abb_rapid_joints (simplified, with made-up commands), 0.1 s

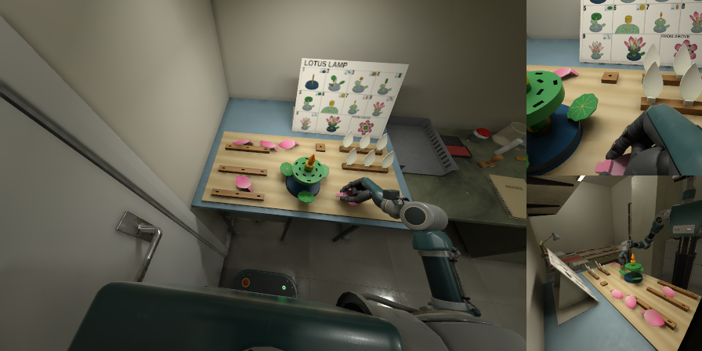R joints -20 38 16 117 67 -56 20, 426 -246 59, 8 62 -78, 99 -12 0, 5, tips 15 32 124, 16 59 126, 7 44 64, -10 41 58, -21 41 52. Torso joints 731. Base. Head 7 58. Camera 119 3 619, 53 6 -85, 11 -99 0
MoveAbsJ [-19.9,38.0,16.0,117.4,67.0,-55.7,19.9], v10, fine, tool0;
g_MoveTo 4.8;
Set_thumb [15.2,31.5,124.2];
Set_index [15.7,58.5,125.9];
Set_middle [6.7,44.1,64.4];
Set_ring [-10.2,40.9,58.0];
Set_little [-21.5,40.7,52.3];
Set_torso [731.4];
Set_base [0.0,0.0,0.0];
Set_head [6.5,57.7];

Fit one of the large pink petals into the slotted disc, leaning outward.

MoveAbsJ [-11.9,44.7,10.5,122.3,61.6,-63.3,26.2], v400, fine, tool0;
g_MoveTo 0.0;
Set_thumb [16.0,39.3,122.5];
Set_index [17.7,49.5,122.9];
Set_middle [6.7,44.8,63.2];
Set_ring [-10.2,41.9,57.0];
Set_little [-21.0,40.4,52.3];
Set_base [0.1,0.0,0.0];
